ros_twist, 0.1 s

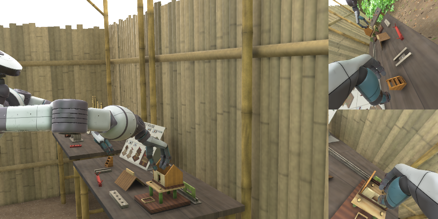R 830 -88 187, 7 0 -100, 96 28 7, 17, tips 21 39 153, 34 76 155, 9 77 155. L 612 613 109, 42 20 -88, -42 91 1, 56, tips 21 -20 153, 34 -96 155, 9 -96 154. Base. Camera 535 -1655 672, 20 97 -13, 98 -21 -3

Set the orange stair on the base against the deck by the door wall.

right_twist: {linear: {x: 0.000, y: 0.000, z: 0.000}, angular: {x: 0.00, y: 0.00, z: 0.00}}
right_gripper: {position: 0.017}
right_thumb: {thumb_x: 0.000, thumb_y: 0.000, thumb_z: 0.000}
right_index: {index_x: 0.000, index_y: 0.000, index_z: 0.000}
right_middle: {middle_x: 0.000, middle_y: 0.000, middle_z: 0.000}
left_twist: {linear: {x: 0.014, y: -0.020, z: -0.028}, angular: {x: 0.00, y: -0.05, z: 0.18}}
left_gripper: {position: 0.056}
left_thumb: {thumb_x: 0.000, thumb_y: 0.000, thumb_z: 0.000}
left_index: {index_x: 0.000, index_y: 0.000, index_z: 0.000}
left_middle: {middle_x: 0.000, middle_y: 0.000, middle_z: 0.000}
cmd_vel: {linear: {x: 0.000, y: 0.000}, angular: {z: 0.00}}
